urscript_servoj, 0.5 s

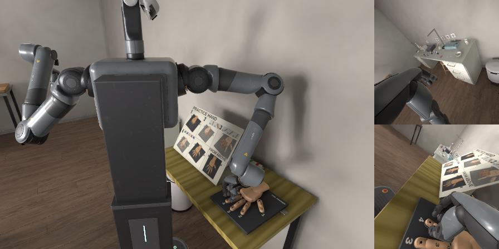R joints -3 88 -120 120 95 68 -42, -42 -368 42, -1 0 -100, 97 23 -1, 21, tips 17 28 123, 25 66 125, 6 65 124, -13 40 67. L joints -6 42 46 140 63 -110 9, 373 450 440, 0 0 -100, -100 0 0, 96, tips 17 13 122, 29 -106 123, 6 -107 125, -18 -107 121. Torso joints 807. Base. Camera -716 -105 716, 91 -9 -42, -10 -99 0
servoj([-0.0546, 1.5446, -2.0877, 2.0965, 1.6529, 1.1786, -0.7292]) # right
rq_move(198) # right
set_thumb([0.017, 0.028, 0.123]) # right
set_index([0.025, 0.066, 0.125]) # right
set_middle([0.006, 0.065, 0.124]) # right
set_ring([-0.013, 0.040, 0.067]) # right
servoj([-0.0981, 0.7381, 0.8008, 2.4374, 1.1039, -1.9191, 0.1657]) # left
rq_move(0) # left
set_thumb([0.017, 0.013, 0.122]) # left
set_index([0.029, -0.106, 0.123]) # left
set_middle([0.006, -0.107, 0.125]) # left
set_ring([-0.018, -0.107, 0.121]) # left
set_torso([0.807])
set_base([0.000, 0.000, 0.0000])

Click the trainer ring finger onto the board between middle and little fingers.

servoj([-0.0599, 1.5096, -2.0748, 2.0634, 1.6692, 1.1780, -0.7273]) # right
rq_move(197) # right
set_middle([0.006, 0.066, 0.124]) # right
set_ring([-0.013, 0.040, 0.066]) # right
set_base([0.000, 0.000, -0.0002])
